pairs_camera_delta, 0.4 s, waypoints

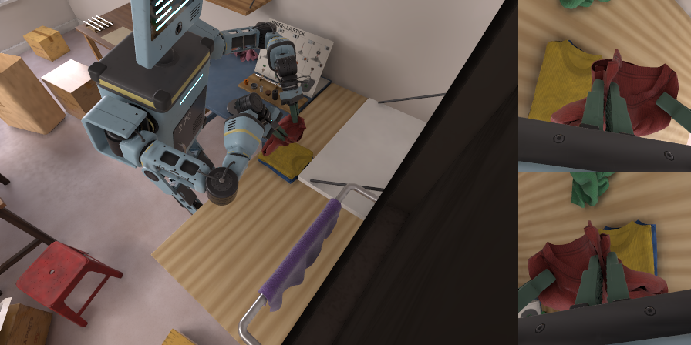R 93 -141 1114, 61 43 67, -50 86 -10, 7. L 151 -217 1167, 22 92 34, -52 40 -76, 5. Base. Camera 1854, -4 -58 -81

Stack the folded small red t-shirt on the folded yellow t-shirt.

R: position x=+13 y=-4 z=+42 rotation rx=+0.7 ry=+1.5 rz=+3.4 grip=-7 | L: position x=+19 y=-2 z=+40 rotation rx=+0.7 ry=+2.0 rz=+3.8 grip=-5
